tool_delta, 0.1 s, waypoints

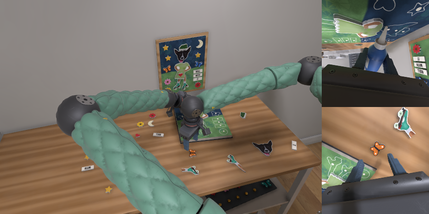R 85 776 696, 0 100 1, -63 0 -77, 62. L 138 747 926, 75 54 38, -25 -30 92, 37. Base. Camera 835, -4 63 78, 100 7 0

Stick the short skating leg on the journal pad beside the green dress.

R519550500499500467500 L479470518500500500495 B500500500
